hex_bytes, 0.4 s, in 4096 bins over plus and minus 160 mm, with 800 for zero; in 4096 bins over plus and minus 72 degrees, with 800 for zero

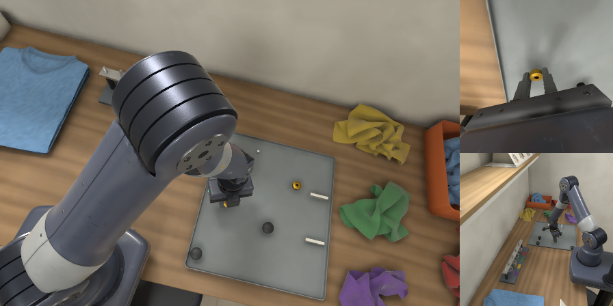R 77 777 166, 3 99 -16, 98 0 20, 26. Base. Camera 812, 10 92 38, 99 -11 0

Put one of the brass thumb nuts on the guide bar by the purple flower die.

7EB7FE82F7FC6A37F0D74800800800
